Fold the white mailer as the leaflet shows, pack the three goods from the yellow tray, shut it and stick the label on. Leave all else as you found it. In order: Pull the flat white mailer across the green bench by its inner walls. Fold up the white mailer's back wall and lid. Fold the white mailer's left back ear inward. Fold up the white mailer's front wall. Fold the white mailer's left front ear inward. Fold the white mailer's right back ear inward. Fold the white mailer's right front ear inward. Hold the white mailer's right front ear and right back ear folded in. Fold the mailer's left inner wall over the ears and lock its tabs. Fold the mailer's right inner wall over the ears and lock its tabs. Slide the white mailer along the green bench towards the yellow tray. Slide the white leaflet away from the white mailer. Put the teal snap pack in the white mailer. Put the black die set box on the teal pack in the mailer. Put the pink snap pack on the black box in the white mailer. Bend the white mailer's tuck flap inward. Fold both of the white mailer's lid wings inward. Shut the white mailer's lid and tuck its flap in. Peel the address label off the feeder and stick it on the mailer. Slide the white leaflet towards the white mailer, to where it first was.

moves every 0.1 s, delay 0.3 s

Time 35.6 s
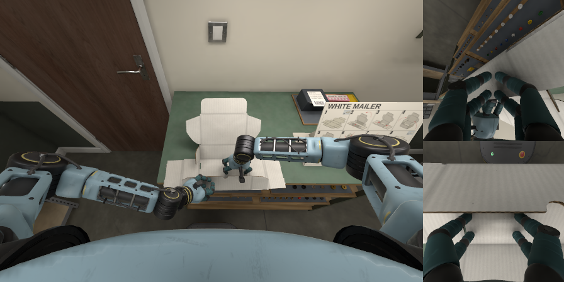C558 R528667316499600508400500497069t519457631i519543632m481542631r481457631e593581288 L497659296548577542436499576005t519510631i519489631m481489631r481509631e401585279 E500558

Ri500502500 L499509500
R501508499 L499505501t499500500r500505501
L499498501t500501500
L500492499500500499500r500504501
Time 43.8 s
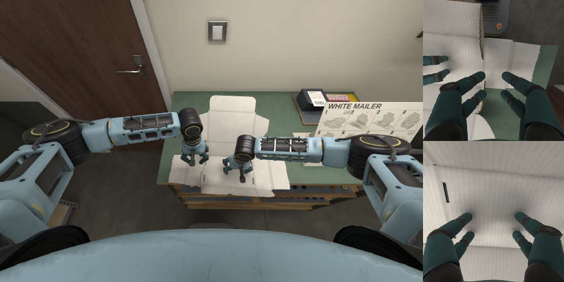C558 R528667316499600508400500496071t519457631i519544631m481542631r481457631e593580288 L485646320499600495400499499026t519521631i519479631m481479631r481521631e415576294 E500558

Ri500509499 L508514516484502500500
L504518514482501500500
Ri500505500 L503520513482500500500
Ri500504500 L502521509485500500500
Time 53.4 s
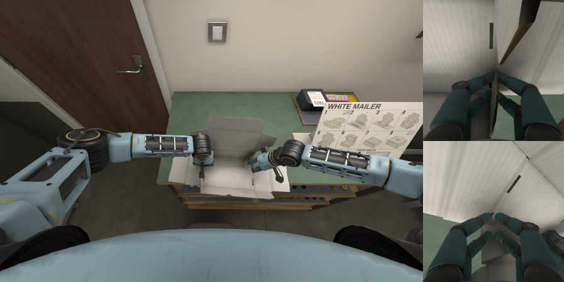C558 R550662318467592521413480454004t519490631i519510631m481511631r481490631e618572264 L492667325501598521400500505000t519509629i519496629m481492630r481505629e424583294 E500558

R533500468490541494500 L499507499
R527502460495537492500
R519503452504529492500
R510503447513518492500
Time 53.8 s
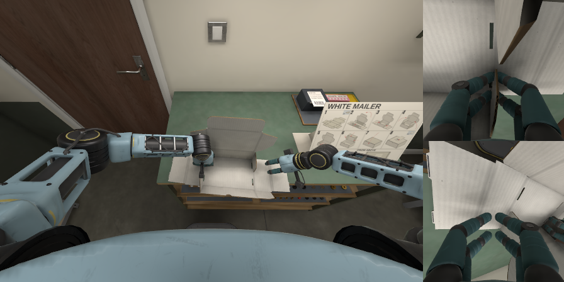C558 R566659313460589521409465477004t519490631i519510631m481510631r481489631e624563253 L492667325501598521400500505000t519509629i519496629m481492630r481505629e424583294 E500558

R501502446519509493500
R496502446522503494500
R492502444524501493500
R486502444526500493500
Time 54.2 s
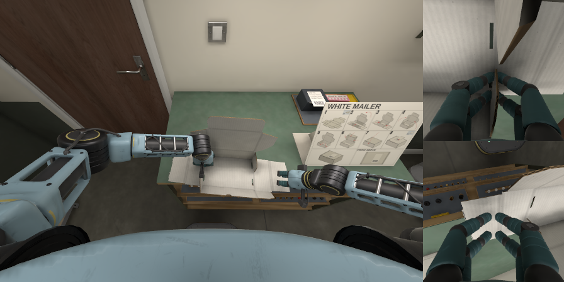C558 R575661299478592532404474511004t519490631i519510631m481510631r481489631e627557243 L492667326501598521400500505000t519509629i519496629m481492630r481505629e424583294 E500558

R472503456525501493500
R459505473521502494500e486558519
R452506494513503495500
R454506510507502496500
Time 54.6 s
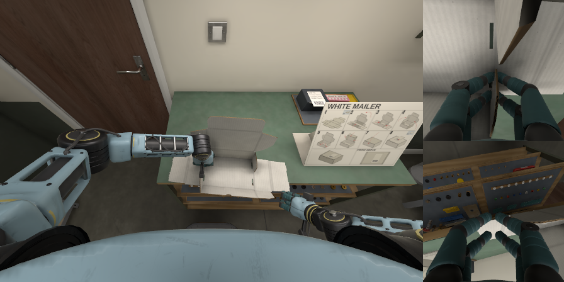C558 R574662280488583554402481508004t519490631i519510631m481510631r481489631e627557239 L492667326501598521400500505000t519509629i519496629m481492630r481505629e424583294 E500558

R468504513
hold
R494501504500500500500
R498500501
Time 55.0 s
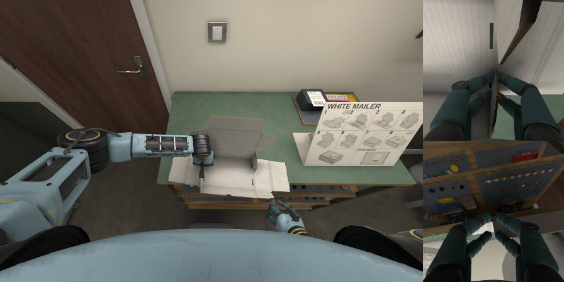C558 R561663275494572569401485507004t519490631i519510631m481510631r481489631e622575245 L492667326501598521400500505000t519509629i519496629m481492630r481505629e424583294 E500558

hold
hold
hold
R505499512492500509500
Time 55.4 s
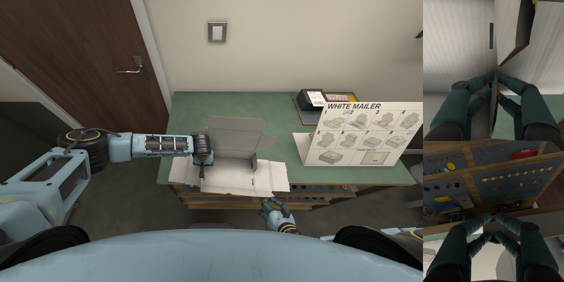C558 R557664278494572569401485507004t519490631i519510631m481510631r481489631e620579247 L492667326501598521400500505000t519509629i519496629m481492630r481505629e424583294 E500558

R511499524483500518500
R512497533474501522500
R509495535468502521500
R502490534466505519500
R495486531466509516500
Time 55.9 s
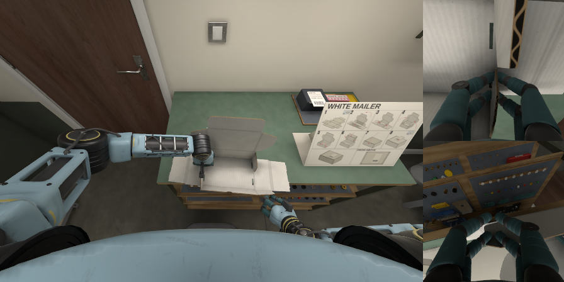C558 R559664282487578561403476509004t519490631i519510631m481510631r481489631e623574247 L492667326501598521400500505000t519509629i519496629m481492630r481505629e424583294 E500558

R489484529465511513500
R482485528465512510500
R475488529465512508500
R469491528468511503500m500502500
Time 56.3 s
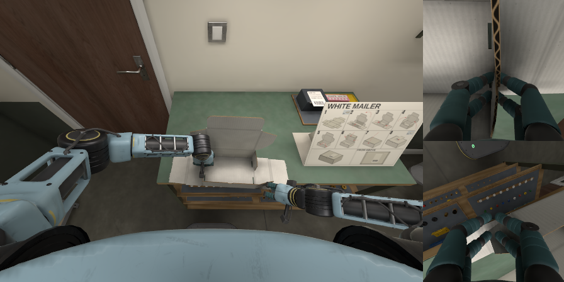C558 R560663291474591531410465527004t519490631i519510631m481510631r481489631e626563247 L492667326501598521400500505000t519509629i519496629m481492629r481505629e424583294 E500558

R464495526472510497500e472516559
R458498522479506490500i500507503m500503501
R452501517488501483500i500515506m500503501
R451507509496492481500i500523509m500505502 Lt500483491m500520487r500467480
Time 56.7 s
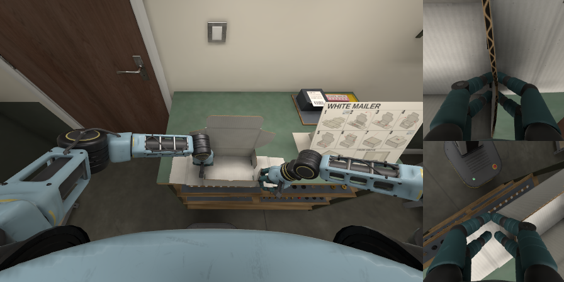C558 R554660298470595500418474551000t519489632i519501627m481509631r481489631e622565259 L491667326500598521400499504000t519509629i519496629m481494629r481506629e423583294 E500558

R499500501500500500500t500505498i500529510 L499501500500500499500
R508501501500502505500i500536511m500513504r500501500 Lm500510493r500456476
Rt500506498i500539511m500515504
Ri500533507m500504501
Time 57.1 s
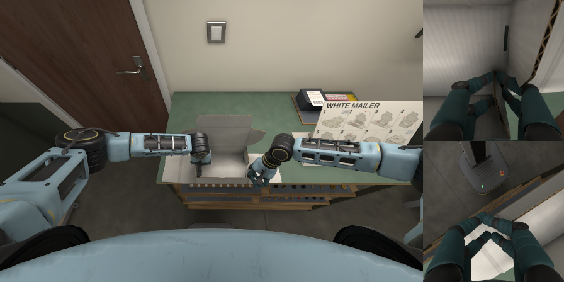C558 R543659302483598487415492552000t519482633i519490622m481501628r481488631e612569276 L488667328498598522400497503000t518510630i519496629m481508622r481523634e422583295 E500558

Rt500501500i500530506m500498500 Lm500512491r500458477
Rt500501500
Rt500501500i500526505 L504501497
R499500498501501499500
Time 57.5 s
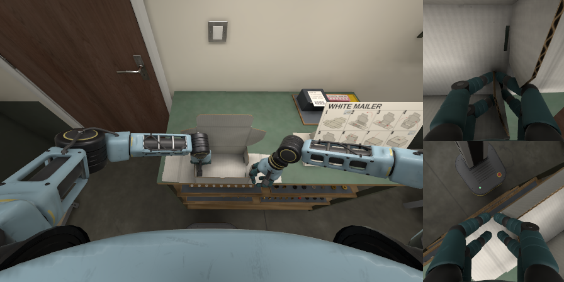C558 R548658301476596488417486555005t519488631i519509629m481514632r481489631e616568270 L489666327498597522400497501000t519509630i519496629m481506623r481520634e423583294 E500558

R506499492502500499500i500525505
R510501487510497497500 L504501497499501498500
R510505484523491494500i500519503 L501501497499497498500
R507508483536486492500i500511501 L499501496499494498500
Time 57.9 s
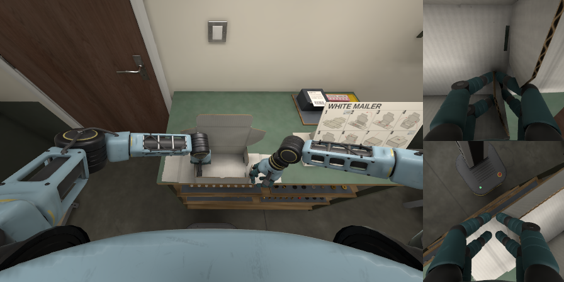C558 R549658300476596488417486555008t519489631i519513632m481511631r481489631e617568270 L489666327498598522400497501000t519509630i519496629m481506623r481520634e423583293 E500558

R503510483545482491500i500503500 L496501496498491498500m500515489r500462479
R501509483550480492500i500490499 L494501496498490498500m500517488r500464480
R499509484553479492500i500481497 L493501497498490498500m500517489r500466481
R496506485545482494500i500481497 L493502498499491498500
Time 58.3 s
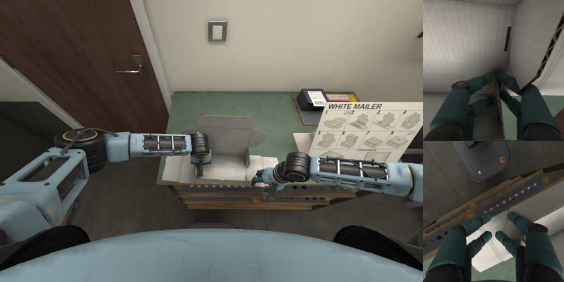C558 R553661295482598511411479541026t519489631i519532635m481511631r481490631e620566262 L489666327498598522400498497000t519509630i519496629m481503624r481516633e423583293 E500558

R494502488529488497500i500487497 L495505498
Ri500493498 L497507499
L498509499
R499500499502499500500 L498509499i500524484m500518488r500468483
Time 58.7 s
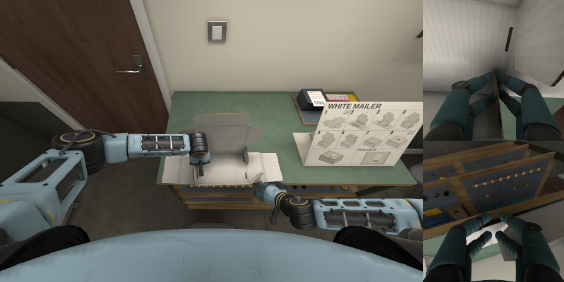C558 R553664293483581556404475508010t519489631i519515633m481511631r481490631e622572253 L487666326497598520401500487000t519509630i519496629m481502625r481515633e421584293 E500558

hold
Lt500482491m500517489r500465478
hold
hold
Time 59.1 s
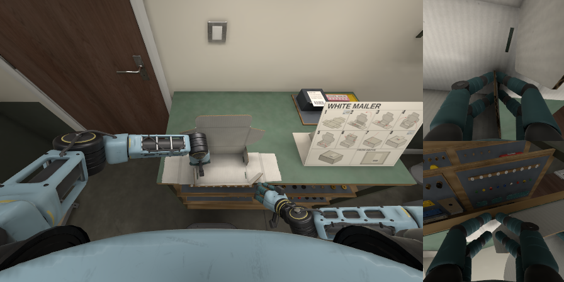C558 R552663292481576562403474503006t519489631i519511631m481511631r481490631e621574252 L487667327497598520401500486000t519509629i519496629m481501625r481513633e421584293 E500558

R500500505500488490500
R501500509501476481500e500493509
R502499513502467473500e500491513
R503499514502463471500
R503499514502462470500
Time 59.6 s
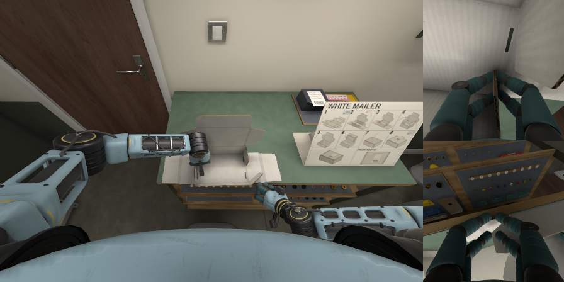C558 R553663292481577561403476500005t519489631i519511631m481511631r481490631e622573252 L487667327497598520401500485000t519509629i519496629m481500625r481513632e422584293 E500558

R502499515503462470500
R499498518503461473500
R495497521504460477500
R491497523504458481500
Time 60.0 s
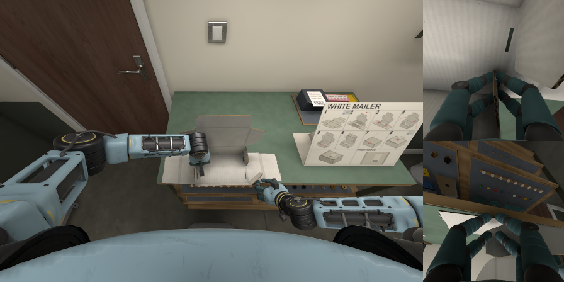C558 R554664296482581556408506462005t519489631i519511631m481511631r481490631e621571256 L487667327497598520401500485000t519509629i519496629m481500625r481513632e422584293 E500558

R488497523503457483500
R486497522502455485500
R484497521501454485500e494490520
R483498519501454485500e491493522
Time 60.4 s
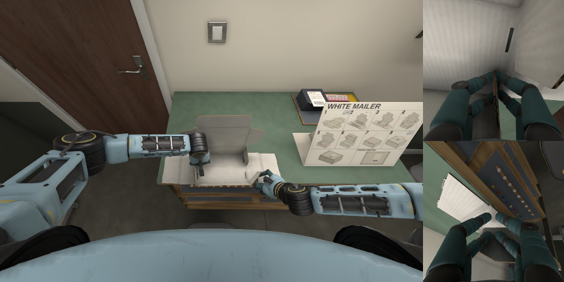C558 R553663302481584551438530428005t519489631i519511631m481511631r481490631e621569261 L487667327497598520401500485000t519509629i519496629m481500625r481513632e422584293 E500558

R481499517500456486500e489496523
R485499512500468490500
R490499507
hold
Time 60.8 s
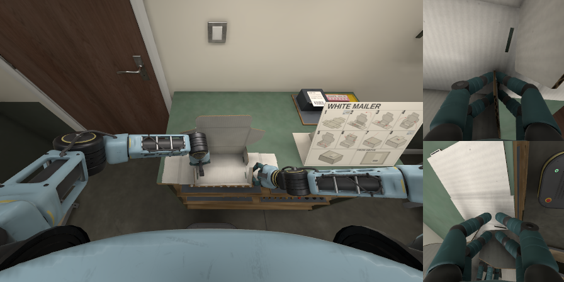C558 R548663309472587541487538409005t519489631i519511631m481510631r481490631e618565268 L487667327497598520401500485000t519509629i519496629m481500625r481513632e422584293 E500558

hold
Rm500500499
hold
R495502500497494498500m500499499e496500506
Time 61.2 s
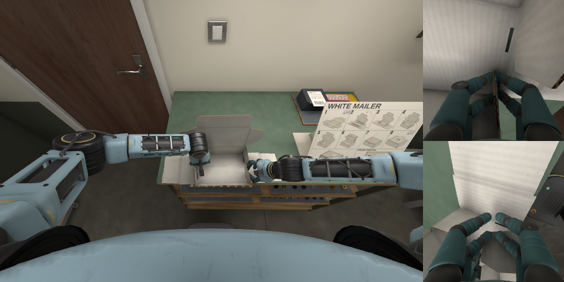C558 R545662312469589532516538409005t519489631i519511631m481511631r481490631e616564272 L487667327497598520401500485000t519509629i519496629m481500625r481513632e422584293 E500558

R487504500493483496500e489498517
R480505500487475494500e479496530
R476505500480474492500e469497539
R474504498476478489500m500501501
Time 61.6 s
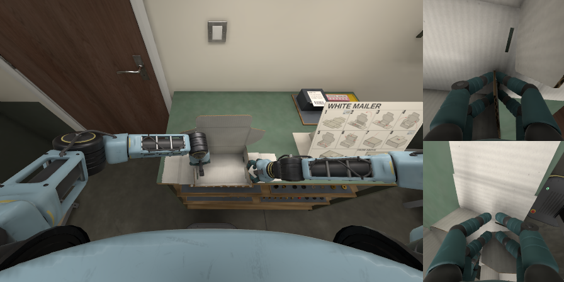C558 R544662312469590531517538409005t519489631i519511631m481511631r481490631e616564273 L487667327497598520401500485000t519509629i519496629m481500625r481513632e421584293 E500558

R473503494474483484500
R477502492478488484500
R485501493485493488500m500502501
R499498498498503498500
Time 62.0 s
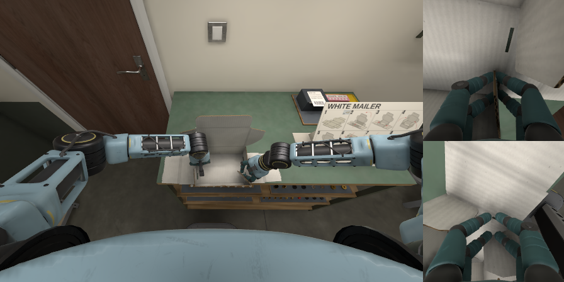C558 R538665311472596507543519412005t519489631i519511631m481509630r481490631e607564283 L487667327497598520401500485000t519509629i519496629m481500625r481513632e422584293 E500558

R514496502512517510500
R525493502521530516500
R529491498523540518500
R529488492518547517500
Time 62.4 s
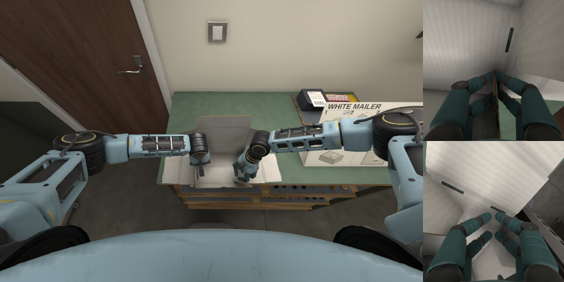C558 R534665309485598486553496415005t519489631i519511631m481510631r481490631e597564292 L487667326497598520401500485000t519509629i519496629m481500625r481513632e422584292 E500558

R527487488512551517500
R525486485504554518500
R524485483498556520500
R519484488493555518500t500490500i500510500m500510500r500489500
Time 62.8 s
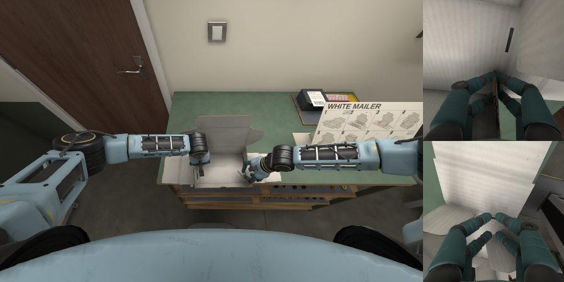C558 R540664310471595514522520405005t519489631i519511631m481511631r481490631e613565276 L487667327497598520401500485000t519509629i519496629m481500625r481513632e421584292 E500558

R512484497488552511500
R503484507483548504500
R497484515479545499500
R494484518477543497500
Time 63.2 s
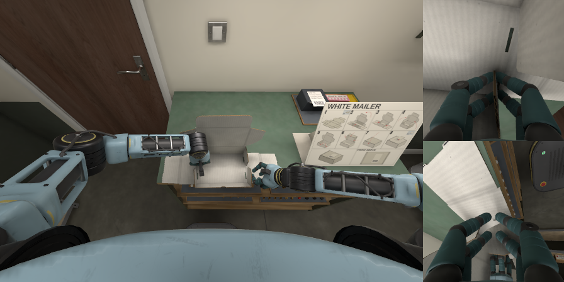C558 R549659306468588536460522411005t519489631i519511631m481512631r481489631e622566258 L487667327497598520401500485000t519509629i519496629m481500625r481513632e422584293 E500558

R492484519475542496500
R491484519475541496500e476506542
R489484519476539496500e473505542
R483485520481532496500
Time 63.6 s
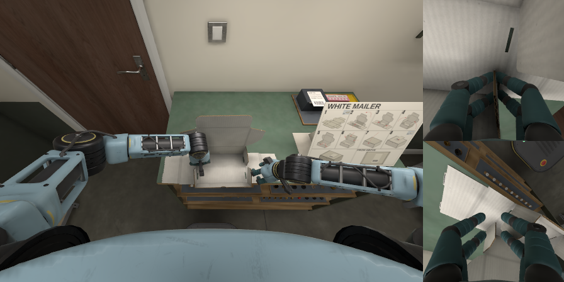C558 R551653309485594531415504448025t519479631i519520631m481521631r481479631e620567262 L487667327497598520401500485000t519509629i519496629m481500625r481513632e422584293 E500558

R474488519487521497500
R473492516
R480496510
hold
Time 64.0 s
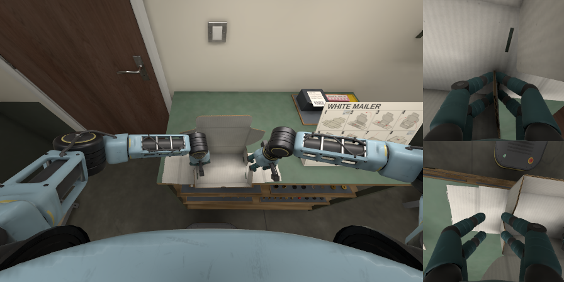C558 R548649314498600509401499489025t519479631i519520631m481521631r481479631e613570275 L487667327497598520401500485000t519509629i519496629m481500625r481513632e422584293 E500558

hold
hold
hold
R500512500498500500500
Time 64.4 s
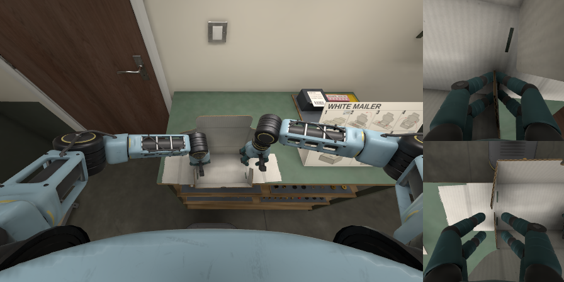C558 R541647318500600503400500498025t519479631i519520631m481521631r481479631e606571282 L487667327497598520401500485000t519509629i519496629m481500625r481513632e422584292 E500558

R500523500495500500500
R500529500
R500527500497500500500
R500523500
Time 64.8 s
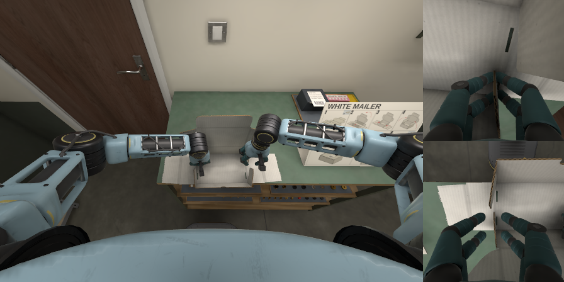C558 R541647318500600503400500498025t519479631i519520631m481521631r481479631e606572282 L487667327497598520401500485000t519509629i519496629m481500625r481513632e422584292 E500558

R500520499
R500514499
hold
hold
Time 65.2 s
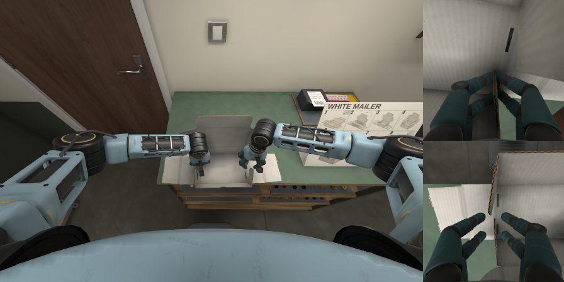C558 R542655318500600498400500498025t519479631i519520631m481521631r481479631e603575283 L487667327497598520401500485000t519509629i519496629m481500625r481513632e422584292 E500558

Rt500505500i500494500m500494500r500505500
hold
Rt500505500m500494500r500505500
Rt500505500i500494500m500494500r500505500
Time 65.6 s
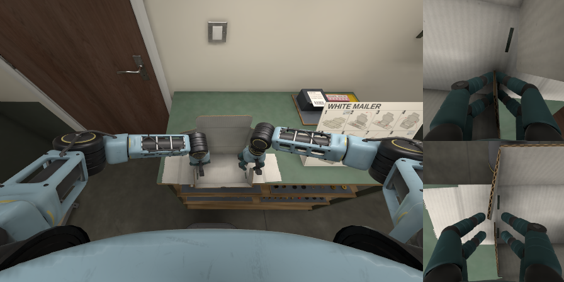C558 R542660318500600498400500498025t519479631i519520631m481521631r481479631e602577283 L487667327497598520401500485000t519509629i519496629m481500625r481513632e422584292 E500558

Rt500505500i500494500m500494500r500505500
Rt500505500i500494500m500494500r500505500
Rt500505500i500494500m500494500r500505500
Rt500505500i500494500m500494500r500505500
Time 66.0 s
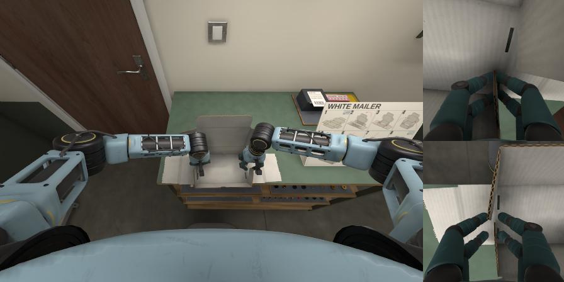C558 R542660318500600498400500498013t519485631i519514631m481515631r481484631e602577283 L487667327497598520401500485000t519509629i519496629m481500625r481513632e422584292 E500558

Rt500505500i500495500m500494500r500505500
Rt500501500i500499500r500505500
Rt500503498i500494497m500495498r500504498
Rt500506497i500489495m500491495r500509496
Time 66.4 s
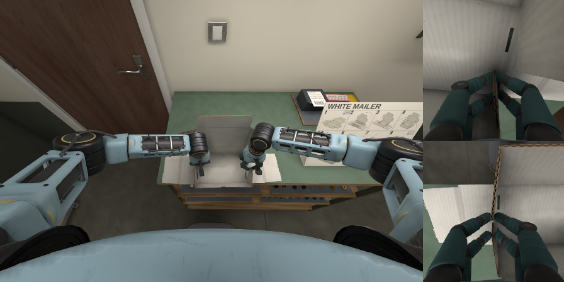C558 R542660318500600499400500498001t519491631i519508632m481508632r481490631e602577283 L487667327497598520401500485000t519509629i519496629m481500625r481513632e422584292 E500558

R499501500t500509496i500486493m500488493r500512494
R496503501i500487494
R493506501501500500500i500488494
R490509501502500500500
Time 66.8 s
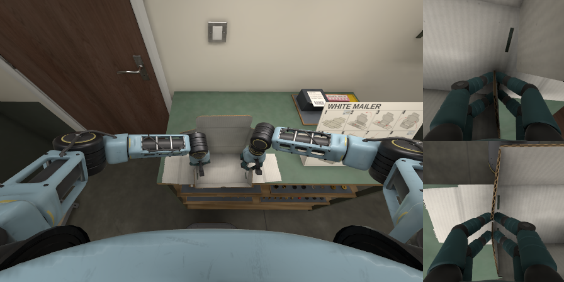C558 R542660318500600499400500498000t519492631i519507632m481506632r481491632e602577283 L487667327497598520401500485000t519509629i519496629m481500625r481513632e422584292 E500558

R490511501
R489513501502501500500
R490514500502501500500
R491515499502500500500m500491496
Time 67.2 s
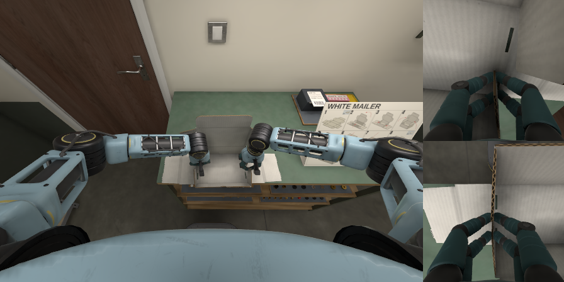C558 R540660318500600500400500498000t518492631i519506631m481505631r481491631e601578284 L487667327497598520401500485000t519509629i519496629m481500625r481513632e422584293 E500558

R492515499502500500500
R494515499
R497515498
R498514498
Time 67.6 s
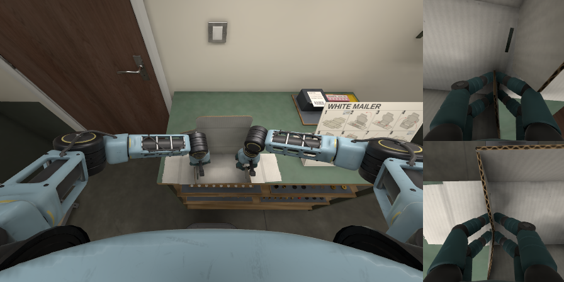C558 R537663319500600502400500498000t518492631i519507631m481505630r481491631e599579284 L487667327497598520401500485000t519509629i519496629m481500625r481513632e422584293 E500558

R499514498
R499512498502500500500
R500509497505500500500e501501499
Rm500489495
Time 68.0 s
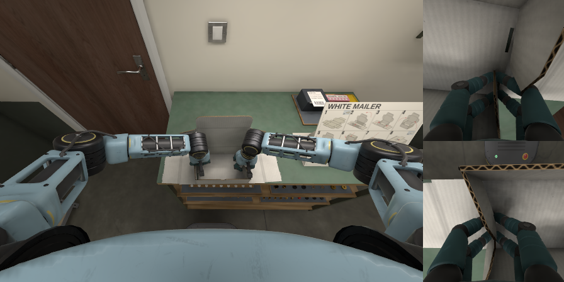C558 R535667319500600504400500498000t518493631i519507631m481506630r481491631e597581284 L487667327497598520401500485000t519509629i519496629m481500625r481513632e422584293 E500558

hold
hold
hold
R500504498t501509496i500485493m500486493r500515493 L499504499
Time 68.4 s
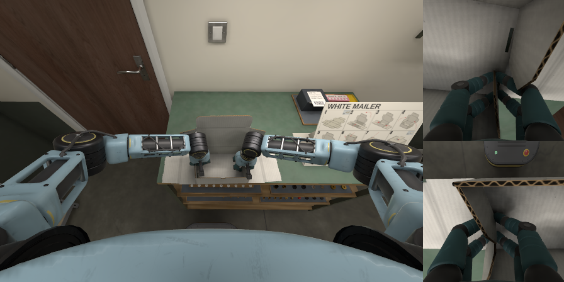C558 R535667320500600508400500498000t518493631i519507631m481506630r481491631e597581285 L487667327497598520401500485000t519509629i519496629m481500625r481513632e422584293 E500558

R500501497t501515492i500476487m500477487r500524487 L499501499
R501500495t501520489i500470481m500471481r500530481 L500500496
R502500491i500469480 L501500493500501499500
R503500488501501500500 L502500491
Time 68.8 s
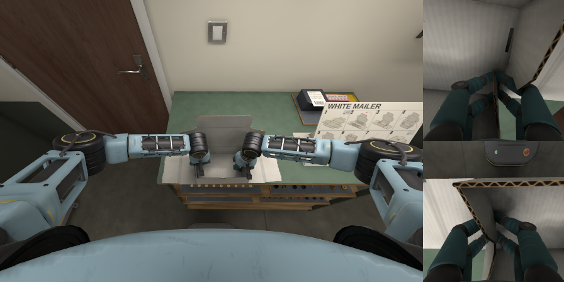C558 R535667319500600508400500498000t518493631i519507631m481505630r481491631e597581285 L487667327497598520401500485000t519509629i519496629m481500625r481513632e422584293 E500558

R503501487 L503500489
R503501487 L503501489500501499500
R503501488500501500500 L504501489
R504501488 L504501490
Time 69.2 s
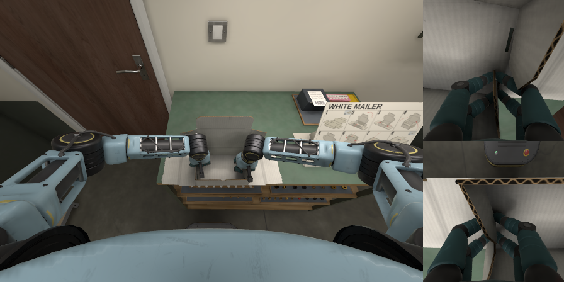C558 R536667317500600508400500499000t518493630i519506631m481505630r481491631e599580282 L487666324497598520401500486000t519509629i519496629m481500625r481513632e421584291 E500558

R504502488500501500500 L504501490499501499500
R503505491 L502505492
R501508494 L501508495500501500500
R501508497 L500508497
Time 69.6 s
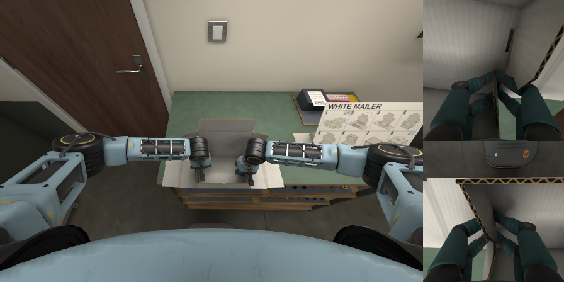C558 R537667313500600508400500500000t518493630i519506631m481505630r481491631e601581281 L489666321498598520401501487000t519509629i519496629m481499626r481512632e421585291 E500558

R501508497
hold
hold
L500507498t500491496i500513493m500510495r500481492
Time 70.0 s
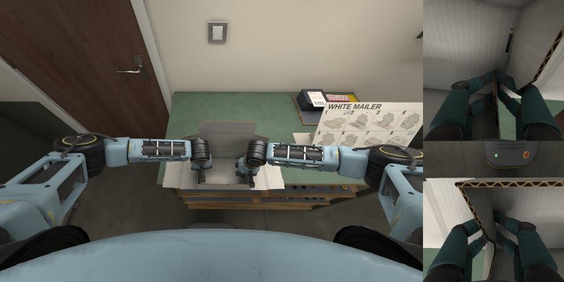C558 R537668312500600508400500500000t518493630i519506630m481505630r481491631e602581281 L489667321498598520401500488000t519509629i519496629m481500626r481512632e422585291 E500558

L500506498t500499500i500499500m500499500r500499500
L500504498t500502500i500498500m500498500r500502500
L500503498t500505500i500496500m500496500r500504499
R501508497 L500502498t500511501i500487501m500489502r500509499
L500501498t500514502i500483502m500484504r500509499
L500499498t500515502i500481502m500486504r500505499
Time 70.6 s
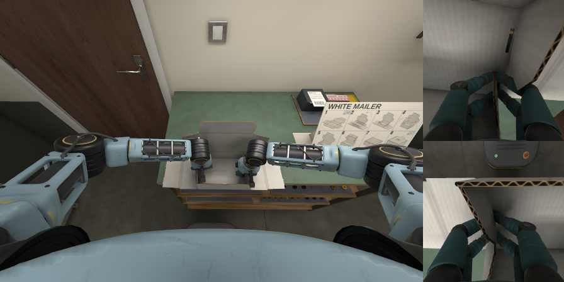C558 R537667312500600508400500501000t518493630i519506630m481505630r481491631e601581281 L489667321498598520401500488000t519509629i519494629m481498626r481514633e422585292 E500558

L499496499t500514502i500483502m500490503
L495484498499503500500t500511502i500487502r500499500
L492469497499506499500t500501501i500500501m500500501r500496499
L489458496498508499500t500488498i500517497m500512497r500486496e478476504
